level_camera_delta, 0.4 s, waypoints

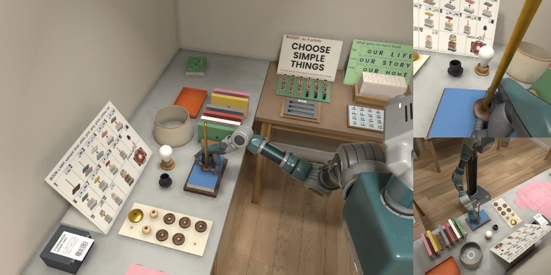R -19 1010 867, -25 91 -34, -81 0 59, 24, tips 17 20 106, 17 73 106, 6 44 65, -10 42 57, -22 42 52. Base. Camera 1054, -1 69 72, 100 1 0

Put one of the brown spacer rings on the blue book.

R500500501500500500498t500501500i500498500m500500500r500500500l500500500 B500500500
